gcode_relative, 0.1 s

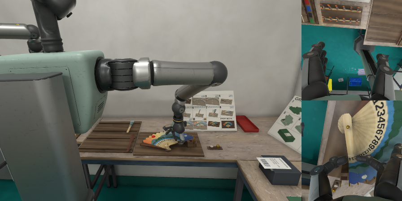R 383 -444 40, 5 2 -100, 88 48 5, 19, tips 0 -19 129, 23 100 131, 0 17 131, -23 99 132. L 418 358 416, -1 0 -100, 0 -100 0, 126, tips 0 76 145, 23 -74 147, 0 -74 147, -23 -74 147. Base. Camera -510 -392 632, 94 11 -33, 10 -99 -5

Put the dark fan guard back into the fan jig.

T1 G91 G1 X0.0 Y0.0 Z0.0 A0.0 B0.0 C0.0 S19.3
T1 M100 (index) 0.0 0.7 -0.9
